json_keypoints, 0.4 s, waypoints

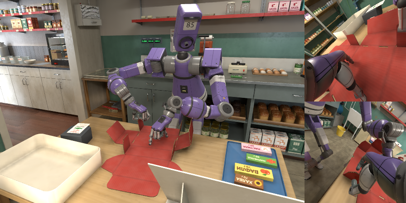R 395 -174 46, 0 1 -100, -12 99 1, 19, tips 16 22 107, 17 70 108, 6 43 74, -10 40 66. L 507 -18 12, 1 -1 -100, -89 46 -1, 73, tips 15 14 122, 15 -104 124, 6 -43 74, -10 -40 66. Base. Camera 1382 333 580, -86 -37 -34, -39 92 -3
{"right": {"points": [395.1, -174.9, 165.6, 397.1, -193.8, 45.5, 392.4, -154.6, 45.7], "thumb": [16.3, 22.3, 106.9], "index": [16.9, 69.9, 107.7], "middle": [5.9, 43.5, 74.3], "ring": [-10.0, 40.3, 66.1]}, "left": {"points": [505.2, -17.2, 132.1, 465.3, 3.3, 11.5, 547.9, -40.0, 12.8], "thumb": [14.8, 14.4, 122.2], "index": [15.3, -104.5, 123.8], "middle": [6.3, -43.2, 73.9], "ring": [-10.0, -40.1, 65.6]}, "base": [0.0, 0.0, 0.000]}

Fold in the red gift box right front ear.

{"right": {"points": [396.8, -175.1, 164.7, 398.1, -190.0, 44.6, 394.4, -158.8, 44.8], "thumb": [17.6, 27.1, 106.7], "index": [18.2, 62.0, 107.8], "middle": [5.7, 43.5, 74.6], "ring": [-9.5, 40.3, 66.3]}, "left": {"points": [504.7, -16.4, 116.5, 470.6, 1.4, -3.7, 539.9, -35.0, -3.2], "thumb": [16.9, -6.6, 127.2], "index": [16.5, -91.1, 127.0], "middle": [6.3, -43.4, 73.6], "ring": [-10.0, -40.3, 65.5]}, "base": [0.1, 0.1, 0.000]}
